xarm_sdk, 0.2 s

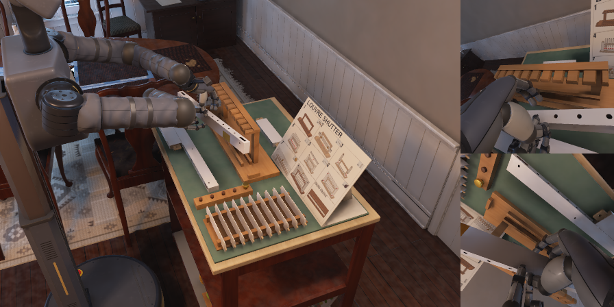R 559 45 232, 100 -5 -7, -7 1 -100, 20, tips 16 25 124, 22 75 126, 7 45 63, -10 43 56, -22 42 51. L 581 40 259, 9 -16 -98, -82 -57 2, 39, tips 15 -19 124, 24 -73 125, 6 -73 125, -10 -40 66, -21 -39 60. Base. Camera 79 -1298 1191, 31 71 -63, 91 -41 -1
right.set_servo_cartesian([558.9, 45.0, 232.2, -94.3, 0.2, -93.1])
right.set_gripper_position(180)
right.move_thumb(15.9, 24.7, 123.9)
right.move_index(22.1, 75.5, 125.9)
right.move_middle(6.5, 44.6, 63.2)
right.move_ring(-10.0, 43.1, 55.7)
right.move_little(-21.8, 41.6, 50.9)
left.set_servo_cartesian([581.4, 39.9, 258.8, 179.0, -10.4, -55.1])
left.set_gripper_position(341)
left.move_thumb(14.9, -19.3, 124.1)
left.move_index(23.7, -73.1, 124.8)
left.move_middle(6.0, -72.6, 124.8)
left.move_ring(-9.7, -40.4, 66.3)
left.move_little(-21.2, -39.0, 59.6)
base.move(0.0, 0.0, 0.0)

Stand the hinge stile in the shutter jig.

right.set_servo_cartesian([558.4, 45.4, 233.3, -94.2, 0.2, -93.1])
right.set_gripper_position(52)
right.move_thumb(24.4, 56.8, 111.9)
right.move_index(20.4, 36.7, 110.7)
right.move_middle(6.6, 44.7, 63.2)
right.move_ring(-10.2, 43.4, 55.5)
right.move_little(-21.4, 41.6, 51.0)
left.set_servo_cartesian([580.8, 37.8, 251.9, 179.1, -10.5, -55.3])
left.set_gripper_position(319)
left.move_thumb(14.7, -21.6, 124.6)
left.move_index(23.7, -73.2, 124.8)
left.move_middle(6.0, -72.8, 124.8)
left.move_little(-21.4, -39.0, 59.2)
